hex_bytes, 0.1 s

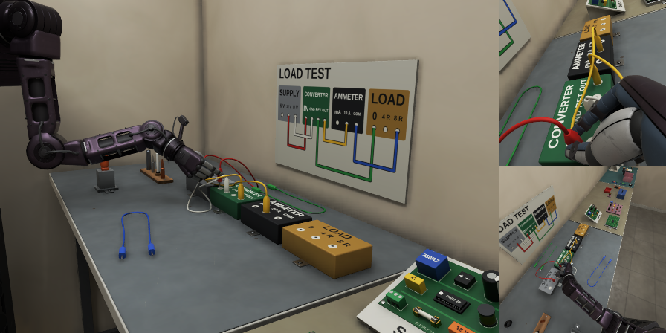R -85 253 1079, 76 55 35, 35 12 -93, 1, tips 11 29 105, 14 49 107, 6 38 55, -9 35 48, -18 35 44. Base. Camera 337, 0 21 98, 100 0 0

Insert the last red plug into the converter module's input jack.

800800800800800800FFF800800800800800800800800800800800800800800800800800800
